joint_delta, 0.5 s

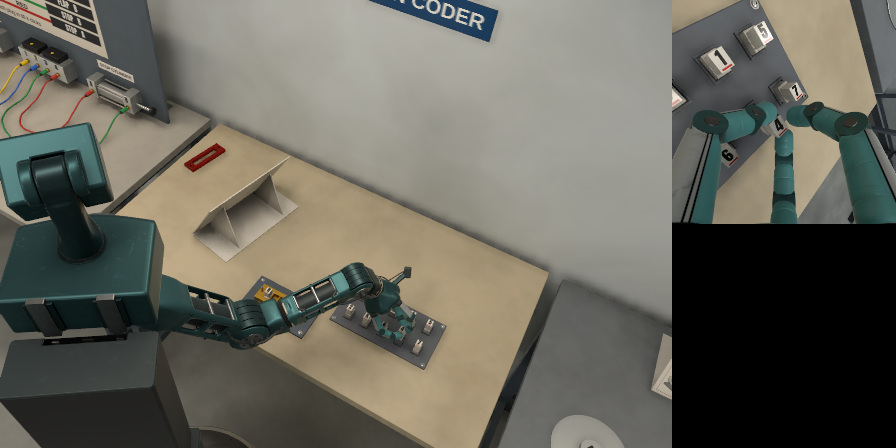R joints 74 34 72 9 -69 98, 193 -601 71, -38 -54 -75, -93 19 33, 15, tips 0 -17 152, 10 6 150, -16 9 152. Torso joints 716. Base. Camera -526 -262 1343, 64 -12 -76, -11 -99 7

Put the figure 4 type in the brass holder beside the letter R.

R423416737445354590486t500504498i500499500m506497498 B500500500
